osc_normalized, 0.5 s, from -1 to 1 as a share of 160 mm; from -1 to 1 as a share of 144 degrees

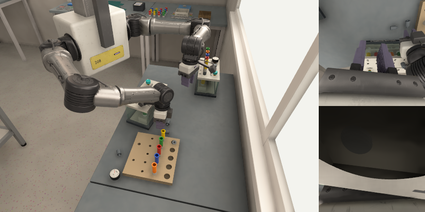R 509 -46 50, 6 -11 -99, -50 85 -12, 18. L 520 120 217, 0 0 -100, 10 -100 0, 26. Base. Camera 928 -518 739, -50 55 -67, 74 68 1

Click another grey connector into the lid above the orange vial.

[0.006, -0.003, -0.085, 0.000, 0.000, 0.000, 0.61, 0.000, 0.000, 0.000, 0.000, 0.000, 0.000, 0.45, 0.000, 0.000, 0.000]
